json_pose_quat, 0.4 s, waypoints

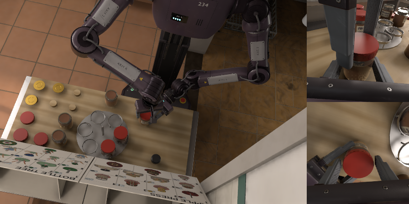R 398 -73 969, 0 0 -100, 39 -92 0, 68. L 394 -72 927, 72 -61 -34, -65 -76 0, 57. Base. Camera 953 -112 2227, -44 4 -90, -17 98 13
{"right": {"position": [0.398, -0.073, 0.969], "rotation": [0.001, 0.980, 0.199, -0.002], "gripper": 0.068}, "left": {"position": [0.394, -0.072, 0.927], "rotation": [0.199, 0.768, -0.281, 0.540], "gripper": 0.057}, "base": [0.000, 0.000, 0.000]}

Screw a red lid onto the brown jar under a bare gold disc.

{"right": {"position": [0.398, -0.074, 0.970], "rotation": [0.001, 0.919, 0.395, -0.002]}, "left": {"gripper": 0.044}}
